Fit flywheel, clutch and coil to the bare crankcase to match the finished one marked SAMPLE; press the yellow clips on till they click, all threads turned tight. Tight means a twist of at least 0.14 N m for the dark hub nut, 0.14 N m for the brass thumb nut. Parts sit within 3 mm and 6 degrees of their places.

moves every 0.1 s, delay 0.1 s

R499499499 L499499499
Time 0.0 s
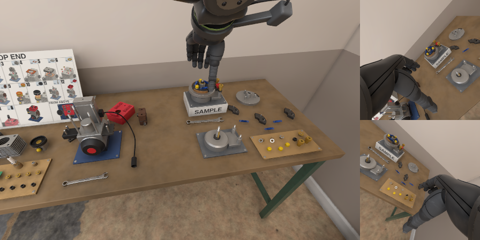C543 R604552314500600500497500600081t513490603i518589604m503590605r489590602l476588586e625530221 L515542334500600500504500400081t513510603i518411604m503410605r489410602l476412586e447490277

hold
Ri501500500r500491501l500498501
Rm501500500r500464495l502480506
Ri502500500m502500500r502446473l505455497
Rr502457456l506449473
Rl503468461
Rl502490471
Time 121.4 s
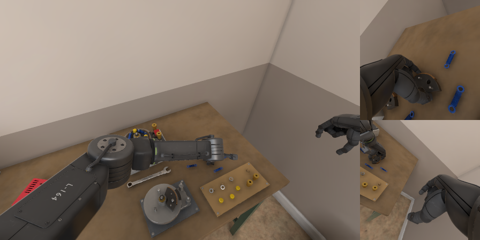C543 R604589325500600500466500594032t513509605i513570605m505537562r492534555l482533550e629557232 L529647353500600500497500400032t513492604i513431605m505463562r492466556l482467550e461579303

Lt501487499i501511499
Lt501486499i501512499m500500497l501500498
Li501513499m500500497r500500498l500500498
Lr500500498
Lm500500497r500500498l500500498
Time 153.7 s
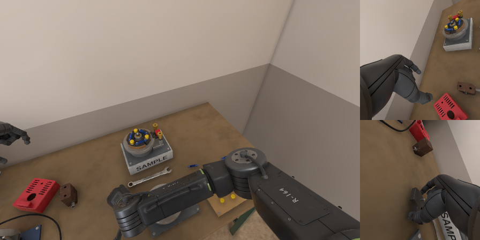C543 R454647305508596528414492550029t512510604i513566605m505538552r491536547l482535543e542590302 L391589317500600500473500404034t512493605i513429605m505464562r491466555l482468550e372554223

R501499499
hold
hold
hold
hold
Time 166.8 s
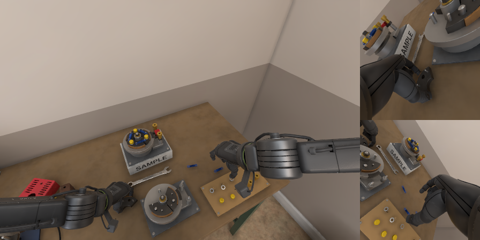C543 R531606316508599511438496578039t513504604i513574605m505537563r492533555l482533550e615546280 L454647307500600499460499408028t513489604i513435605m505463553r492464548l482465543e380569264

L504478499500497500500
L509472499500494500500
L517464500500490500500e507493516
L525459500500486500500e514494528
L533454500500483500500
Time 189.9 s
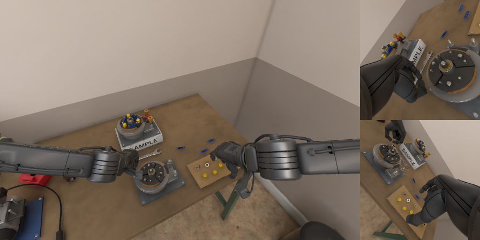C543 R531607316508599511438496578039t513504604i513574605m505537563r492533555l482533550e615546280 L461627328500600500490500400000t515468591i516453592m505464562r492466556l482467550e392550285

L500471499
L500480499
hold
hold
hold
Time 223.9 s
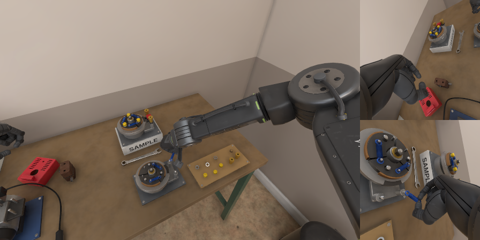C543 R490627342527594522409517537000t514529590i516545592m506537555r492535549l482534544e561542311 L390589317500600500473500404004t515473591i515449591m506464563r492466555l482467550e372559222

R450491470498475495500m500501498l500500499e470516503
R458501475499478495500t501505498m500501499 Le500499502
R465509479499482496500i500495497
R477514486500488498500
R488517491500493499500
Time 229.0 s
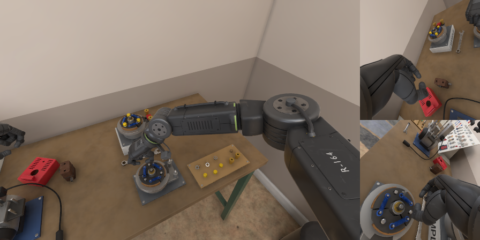C543 R469626330502600503402503481007t514525591i515554592m505537562r492534555l482533550e557562311 L390589317500600500473500404004t515473591i515449591m506464563r492466555l482467550e372559222

hold
hold
hold
hold
R502505500
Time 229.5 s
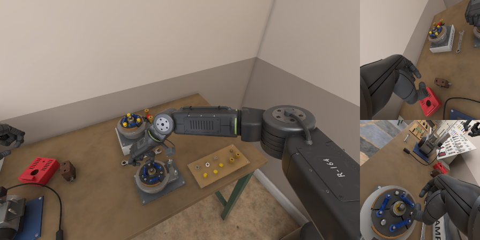C543 R469626330500600499402500478007t514525591i515554592m505537562r492534555l482533550e558564311 L390589317501600500473500404004t515473591i515449591m506464563r492466555l482467550e373559222

R501510499
R500515499
R500517499
R501516499
R501512499
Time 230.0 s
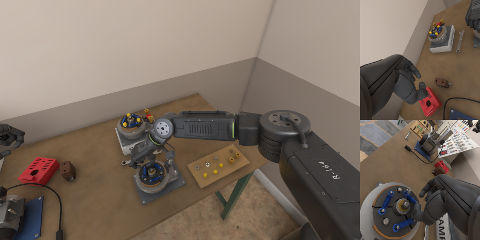C543 R468631330500600499402500478007t514525591i515554592m505537562r492534555l482533550e557567311 L390589317500600500473500404004t515473591i515449591m506464563r492466555l482467550e372559222

R501507499
hold
R502503499
hold
hold
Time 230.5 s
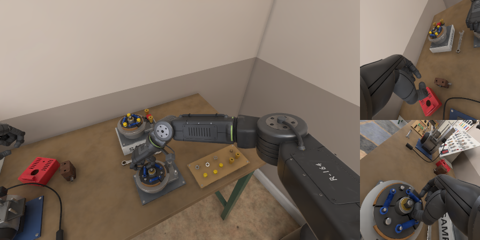C543 R468634331500600500402500478006t515526590i515554592m505537562r492534555l482533550e556569311 L390589317500600500473500404004t515473591i515449591m506464563r492466555l482467550e373559223

Rt500498500
Rt500501500i500498499
Rt500504501i500494500
R502500500t500503501
Rt499498500i500495500
R501499499t499497500i500495500
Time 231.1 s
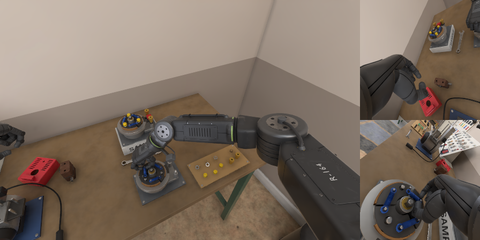C543 R469634331500600500402500478001t515529591i515550592m505536562r492534555l482533550e557569311 L390589317500600500473500404004t515473591i515449591m506464563r492466555l482467550e372559222

Rt499500499i500498499
R501500499t500504498i501497497m500500498r500500498l501501498
Rm500500497
Rt500506498i500496498r500500497
Ri500496499m500500497l500500498
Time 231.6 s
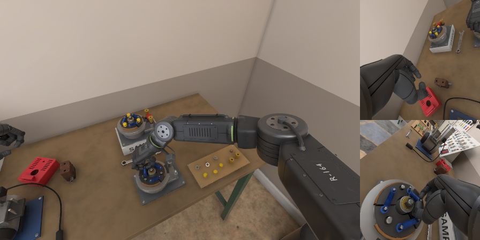C543 R469634330500600500402500478000t515530589i516547590m505537560r492534553l482534548e557569310 L390589317500600500473500404004t515473591i515449591m506464563r492466555l482467550e372559222

Rt500503500i500497500r500500498
R501500499t500501500i500498500m500500497r500500498l500500498
R501501499
Rr499501499
R501500499t500503499i500498498
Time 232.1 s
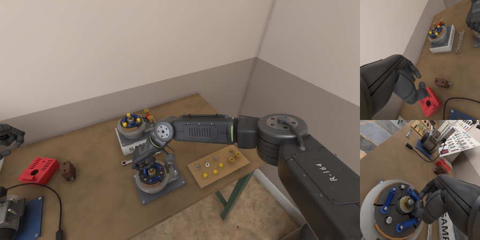C543 R469634330500600500402500478000t515530590i515547592m505537556r492534550l482534546e557570310 L390589317500600500473500404004t515473591i515449591m506464563r492466555l482467550e372559222

Ri500497498m500501499r500501499l500501499
Ri501497498
Rt501504498i501496498m500501498r500501498l500501499
Rl500500499
Rt500502499i500498499l500500499
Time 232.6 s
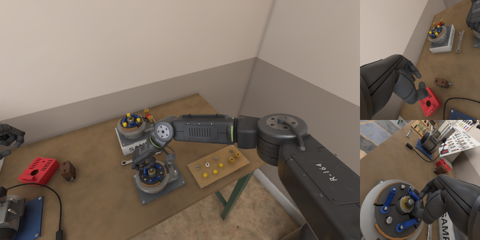C543 R469634330500600500402500478000t515530590i516547591m505538555r492535549l482535545e557570310 L390589317500600500473500404004t515473591i515449591m506464563r492466555l482467550e372559222

Rt500501501i500499500
R501498499m500499502r500500501l500500501
R501495499t500501500r500500502
R501493499501502498500l501499502
R500492499501506494500t500503499i500497499m500500501
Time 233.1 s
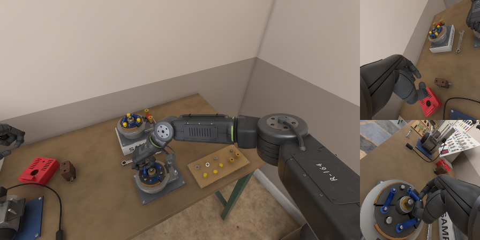C543 R469633330500600499402500478000t515529590i516547592m505537555r492535549l482535545e557569310 L390589317500600500473500404004t515473591i515449591m506464563r492466555l482467550e372559222

R499493499502510490500
R499495499502512487500
R499496499502513485500
R500497498502513485500
R501498498502512487500
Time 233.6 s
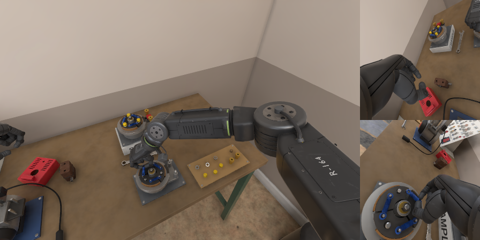C543 R469631330514599501401514491000t515530590i515547592m505537556r492535550l482534546e552562312 L390589317500600500473500404004t515473591i515449591m506464563r492466555l482467550e372559222

R501499498501508491500
hold
hold
hold
hold
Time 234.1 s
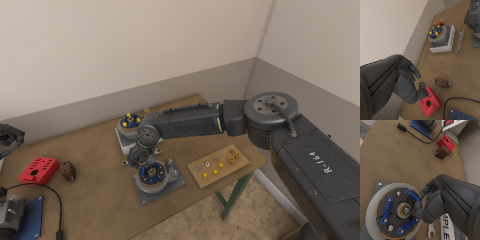C543 R469631330526597500403526502000t515530590i515547592m505537556r492535550l482534546e547557312 L390589317500600500473500404004t515473591i515449591m506464563r492466555l482467550e373559222

R501499498503499500500
R500500498505498500500
R501501498505498500500e498494500
R500502498
R501503499502499500500
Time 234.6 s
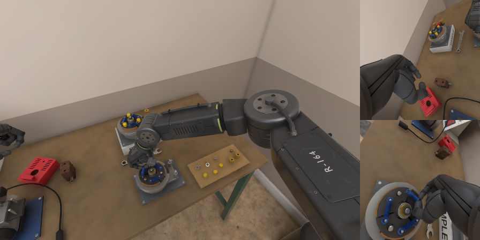C543 R469631330526596505403526502000t515530590i515547592m505537556r492535550l482534546e547555312 L390589317500600500473500404004t515473591i515449591m506464563r492466555l482467550e373559222

R501504499
R501503499
R501503499
hold
hold
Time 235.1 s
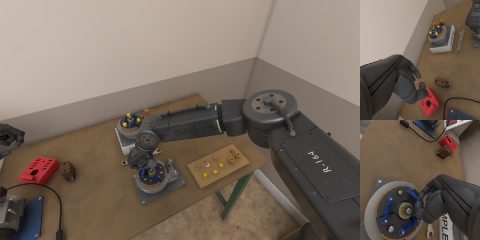C543 R469633330526596506404526501000t515530590i515547592m505537556r492535550l482534546e547556312 L390589317500600500473500404004t515473591i515449591m506464563r492466555l482467550e372559222

hold
R501500499t500501499i500498499
Rt500501500i500499500
Rt500499500i500501500
Rt500498500i500502500
Rt500498500i499503500
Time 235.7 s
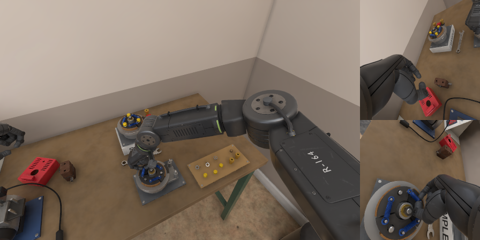C543 R469633330526596506403526501000t515529591i515547592m505537556r492535550l482534546e547556312 L390589317500600500473500404004t515473591i515449591m506464563r492466555l482467550e372559222

Rt500498500
Ri499503501
Rt500501500
R501498499t500501500i499503501
R501493499
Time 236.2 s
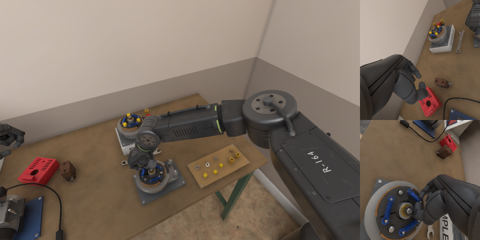C543 R469633330526596506403526501003t515527590i515549591m505537556r492535550l482534546e547556312 L390589317500600500473500404004t515473591i515449591m506464563r492466555l482467550e372559222

R501487499
R501479499i500502500m500500501r500500501l500500501
R501473499i500500499m500500502r500499502l500499502
R501471499m500500504r500499504l500499503
R501474499i500499500m500500504r500498503l500499503
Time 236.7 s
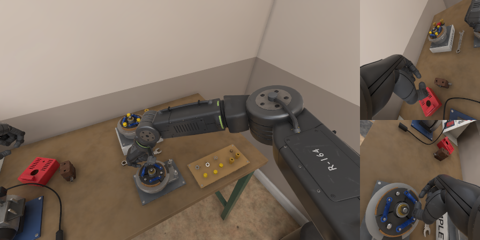C543 R469627330526596506403526501004t515528590i515552592m505537557r492535551l482533547e548553312 L390589317500600500473500404004t515473591i515449591m506464563r492466555l482467550e373559222

R501484499m500499503r500499502
R501492499m500500502r500500502l500500501
hold
hold
hold
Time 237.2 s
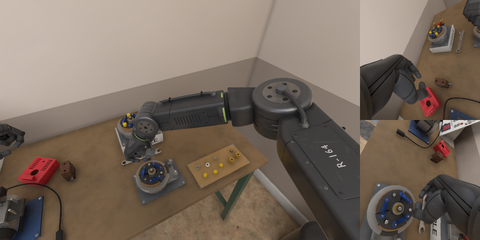C543 R469621330526596506403526501004t515528590i515552592m505536562r492534556l482532550e549549312 L390589317500600500473500404004t515473591i515449591m506464563r492466555l482467550e372559222

R500505493499501499500t500503500i501496500m500500501e494500500
R500510487497501498500t500502499i500497499m500501500r500500499e494501499 Le500500502
R499516485496502497500t500501500i500498500m500500501r499500500
R500520487496502497500i500499499r499500500
R500518492497502497500t501503499i501496499m500500499r500500499l500501499
R500514495498501498500t500499500i500499500m500501500r501500500l500500501
